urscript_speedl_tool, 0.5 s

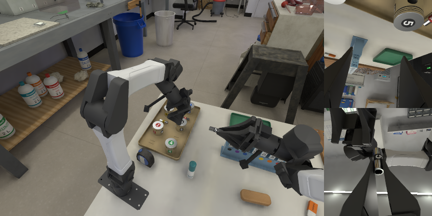R 196 441 353, -87 -9 48, -49 5 -87, 14. L 74 518 497, 59 80 -11, 18 0 98, 72. Camera 651, 0 68 73, 100 0 0

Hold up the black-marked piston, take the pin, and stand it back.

speedl(in_tool([-0.031, 0.090, -0.166, 0.24, -0.11, -0.08]), a=5) # right
rq_move(242) # right
speedl(in_tool([0.078, 0.072, 0.024, -0.19, 0.15, -0.28]), a=5) # left
rq_move(1) # left
